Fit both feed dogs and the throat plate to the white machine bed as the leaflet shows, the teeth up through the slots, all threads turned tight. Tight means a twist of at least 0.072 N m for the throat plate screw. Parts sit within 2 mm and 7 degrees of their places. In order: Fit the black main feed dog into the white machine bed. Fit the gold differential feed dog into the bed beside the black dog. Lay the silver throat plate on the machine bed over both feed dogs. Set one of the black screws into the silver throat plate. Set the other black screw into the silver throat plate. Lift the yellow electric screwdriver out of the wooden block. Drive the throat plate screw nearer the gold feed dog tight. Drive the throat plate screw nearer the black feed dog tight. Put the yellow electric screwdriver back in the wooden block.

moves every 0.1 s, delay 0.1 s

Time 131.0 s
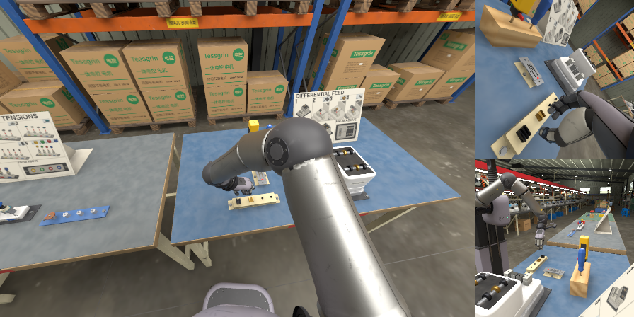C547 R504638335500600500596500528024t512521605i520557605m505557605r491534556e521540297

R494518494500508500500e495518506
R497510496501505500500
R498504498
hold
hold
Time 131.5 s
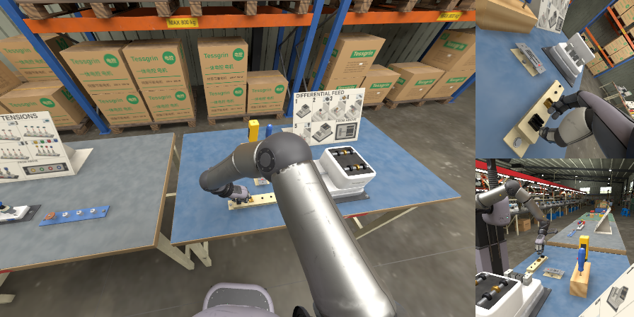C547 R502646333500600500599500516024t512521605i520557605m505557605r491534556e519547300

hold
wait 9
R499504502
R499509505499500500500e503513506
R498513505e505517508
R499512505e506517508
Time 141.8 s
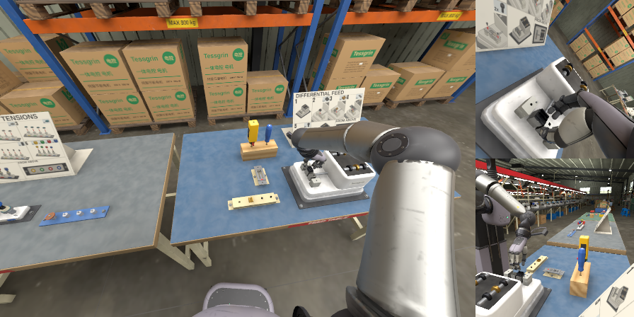C547 R574626361500600500599500516024t512521604i519557605m505557605r491534555e564540295

R436513472e471493505
R436520472e469499508
R437524472500500500500e467503510
R437525472e465507511
R437526472e463510511
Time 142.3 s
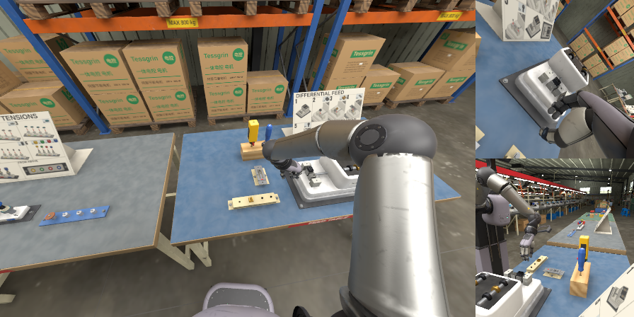C547 R549631350500600500599500516024t512521604i519557605m505557605r491534555e553537297

R438526472e462513510
R441525473e462515509
R445523475e464516507
R454518479e469514505
R464514484e476513504
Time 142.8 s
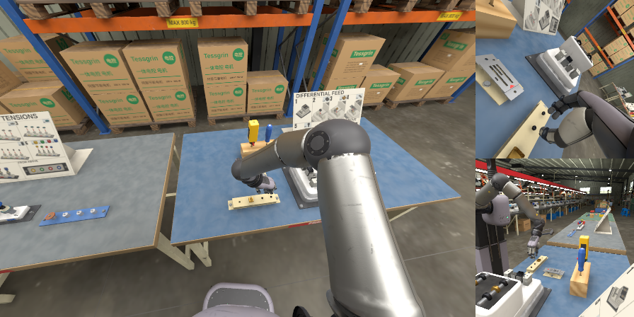C547 R525642339500600500599500516024t512521604i519557605m505557605r491534555e537542301

R476509490
R486506493
hold
hold
hold
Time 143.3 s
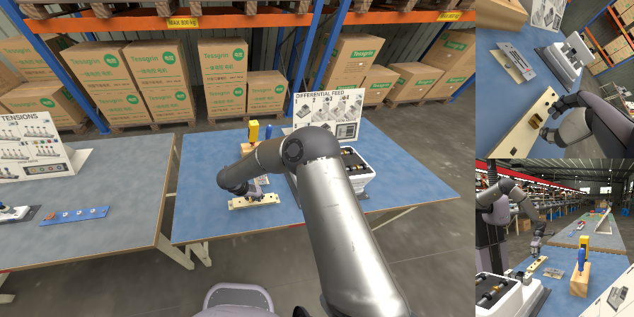C547 R515646335500600500599500516024t512521604i519557605m505557605r491534555e531546302

R499499500
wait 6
R500500499
R501500499
hold
hold
hold
hold
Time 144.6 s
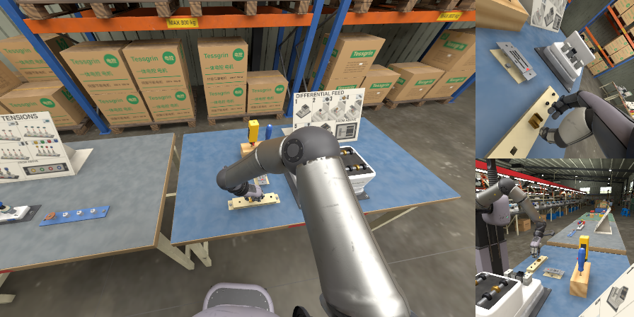C547 R515646335500600500599500516024t512521604i519557605m505557605r491534555e530546302

R499505504
R499510507
R499513508
R499513505
R499510502
R500508500
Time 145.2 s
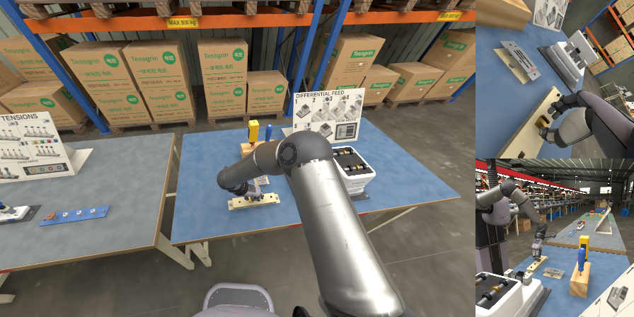C547 R515649337500600500599500516024t512521604i519557605m505557605r491534555e529549303

hold
hold
hold
hold
Rt500504500i500497500m500496500
hold
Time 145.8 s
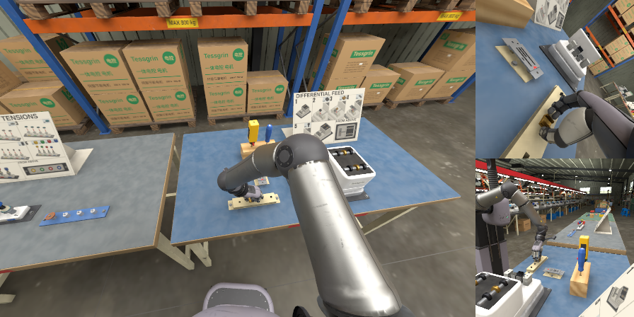C547 R515652337500600500599500516024t512521604i519557605m505557605r491534555e529551303

Rt500504500m500496500
Rt500504500i500497500m500496500
Rt500499500i500497500m500496500
Rt500498500i500497500m500501500
Ri500497500m500501500
